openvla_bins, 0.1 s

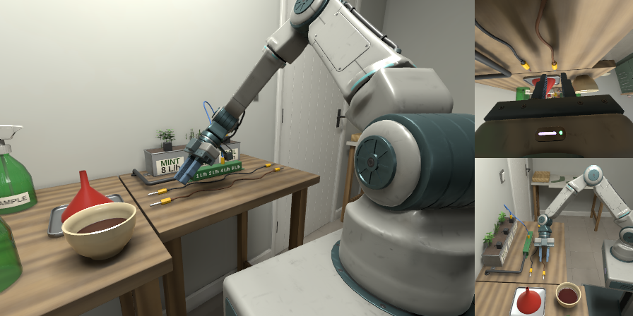R -160 58 607, -55 79 -26, 63 19 -75, 27. Base. Camera 1117, 0 -97 -24

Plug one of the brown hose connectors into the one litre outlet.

121 141 124 128 128 128 63 128 128 128
